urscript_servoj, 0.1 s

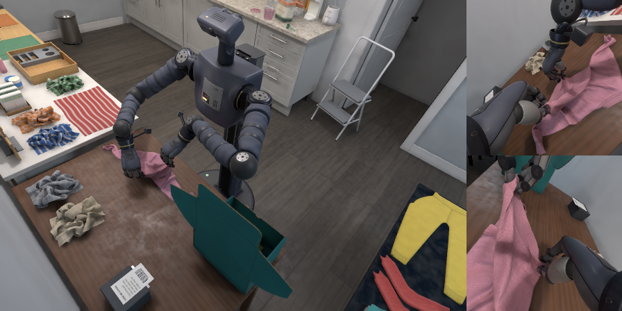R joints 45 32 -55 98 67 -66 -17, 505 -51 50, -6 2 -100, 39 92 -1, 0, tips 17 40 124, 22 52 126, 8 52 126, -13 47 122, -28 49 109. L joints 87 36 -100 138 42 -82 95, 395 47 148, -1 -5 -100, -97 24 0, 0, tips 17 -49 122, 20 -64 125, 5 -45 124, -13 -51 122, -28 -53 110. Torso joints 698. Base. Camera 877 757 1057, -56 -43 -71, -69 72 11
servoj([0.7872, 0.5537, -0.9667, 1.7075, 1.1679, -1.1497, -0.2882]) # right
rq_move(255) # right
set_thumb([0.017, 0.040, 0.124]) # right
set_index([0.022, 0.052, 0.126]) # right
set_middle([0.008, 0.052, 0.126]) # right
set_ring([-0.013, 0.047, 0.122]) # right
set_little([-0.028, 0.049, 0.109]) # right
servoj([1.5136, 0.6207, -1.7480, 2.4057, 0.7283, -1.4371, 1.6542]) # left
rq_move(255) # left
set_thumb([0.017, -0.049, 0.122]) # left
set_index([0.020, -0.064, 0.125]) # left
set_middle([0.005, -0.045, 0.124]) # left
set_ring([-0.013, -0.051, 0.122]) # left
set_little([-0.028, -0.053, 0.110]) # left
set_torso([0.698])
set_base([0.000, 0.000, 0.0000])

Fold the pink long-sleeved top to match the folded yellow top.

servoj([0.7976, 0.6149, -0.9258, 1.7774, 1.1674, -1.1799, -0.2007]) # right
rq_move(254) # right
set_thumb([0.021, 0.079, 0.100]) # right
set_index([0.019, 0.027, 0.113]) # right
set_middle([0.005, 0.039, 0.118]) # right
set_little([-0.028, 0.050, 0.109]) # right
servoj([1.5411, 0.6265, -1.7173, 2.3556, 0.7846, -1.3943, 1.5868]) # left
set_thumb([0.021, -0.083, 0.100]) # left
set_index([0.020, -0.042, 0.116]) # left
set_middle([0.005, -0.037, 0.119]) # left
set_base([0.000, 0.000, -0.0001])
